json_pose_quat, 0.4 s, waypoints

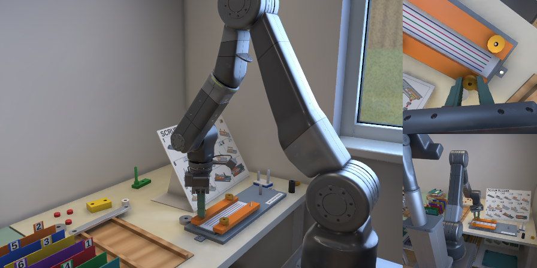R 459 -56 53, 0 0 -100, -58 81 0, 24. Base. Camera -115 690 508, 59 -77 -24, -80 -61 -1
{"arm": {"position": [0.459, -0.056, 0.053], "rotation": [0.000, 0.306, -0.952, 0.000], "gripper": 0.024}, "base": [0.000, 0.000, 0.000]}

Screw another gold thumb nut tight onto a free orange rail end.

{"arm": {"position": [0.458, -0.056, 0.053], "rotation": [0.001, -0.128, -0.992, 0.000], "gripper": 0.020}, "base": [0.000, -0.001, 0.001]}
